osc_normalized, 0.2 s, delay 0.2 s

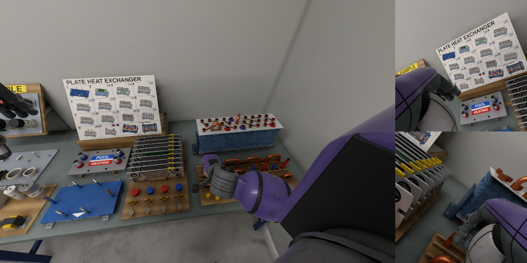R 360 -214 69, 16 -6 -98, 93 -32 17, 28, tips 15 25 125, 24 67 126, 7 69 126, -10 40 66. L 408 168 444, 0 0 -100, -100 0 0, 96, tips 15 12 123, 21 -106 124, 4 -106 125, -13 -107 122. Base. Head -27 44. Camera 103 -37 609, 64 -33 -70, -46 -89 0

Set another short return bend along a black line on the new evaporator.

[0.003, -0.004, -0.043, 0.003, 0.006, -0.007, 0.51, 0.000, 0.022, 0.000, 0.000, -0.022, 0.000, 0.000, -0.025, 0.000, 0.000, 0.000, 0.000, 0.000, 0.000, 0.000, 0.000, 0.000, 0.000, -1.00, 0.000, 0.000, 0.000, 0.000, 0.000, 0.000, 0.000, 0.000, 0.000, 0.000, 0.000, 0.000, 0.000, 0.000, 0.000, 0.000, 0.000]
